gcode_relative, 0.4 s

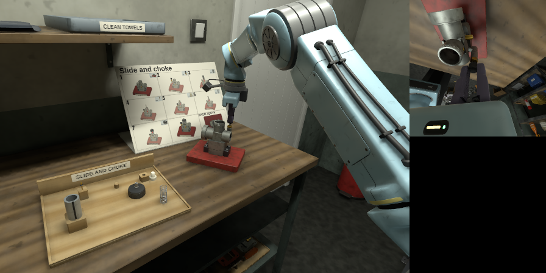R 656 -214 143, 0 -1 -100, 60 -80 0, 15. Base. Camera 126 350 420, 69 -59 -42, -63 -77 6

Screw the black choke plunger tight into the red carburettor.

G91 G1 X-5.1 Y-1.3 Z0.9 A-0.2 B-0.1 C-37.9 S0.2
